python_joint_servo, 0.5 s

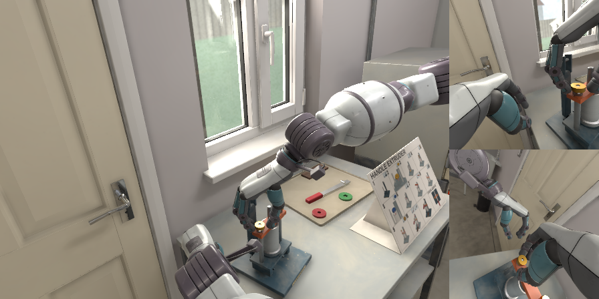R joints 78 58 -72 107 47 -53 39, 734 -248 174, 2 0 -100, 96 29 2, 28, tips 20 32 153, 33 79 154, 9 82 155. L joints 67 13 -53 70 63 -37 1, 834 -164 116, 0 -48 -88, -79 54 -30, 20, tips 22 -38 153, 30 -78 154, 6 -78 155. Torso joints 491. Base. Camera 575 329 663, 34 -84 -42, -94 -33 -9
right.servo_j([1.369, 1.011, -1.257, 1.861, 0.828, -0.920, 0.680])
right.gripper.move(0.028)
right.move_thumb(0.020, 0.032, 0.153)
right.move_index(0.033, 0.079, 0.154)
right.move_middle(0.009, 0.082, 0.155)
left.servo_j([1.165, 0.229, -0.926, 1.227, 1.101, -0.649, 0.015])
left.gripper.move(0.020)
left.move_thumb(0.022, -0.038, 0.153)
left.move_index(0.030, -0.078, 0.154)
left.move_middle(0.006, -0.078, 0.155)
torso.move(0.491)
base.move(0.000, 0.000, 0.000)

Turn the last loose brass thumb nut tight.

right.servo_j([1.451, 1.019, -1.333, 1.744, 1.326, -0.748, -0.077])
right.gripper.move(0.026)
right.move_thumb(0.021, 0.033, 0.153)
right.move_index(0.034, 0.077, 0.155)
left.servo_j([1.168, 0.228, -0.925, 1.227, 1.102, -0.651, 0.015])
left.move_middle(0.005, -0.078, 0.154)
torso.move(0.490)
base.move(0.000, 0.000, 0.001)
